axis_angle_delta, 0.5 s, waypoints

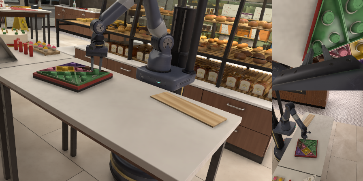R 427 -170 891, -1 0 -100, 73 -68 -1, 32. Base. Camera 1285 745 1269, -75 -55 -36, -62 78 11

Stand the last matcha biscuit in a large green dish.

position: 0.0 0.0 -2.0; rotation: -0.60 -0.80 0.03 0.1; gripper: 4.2
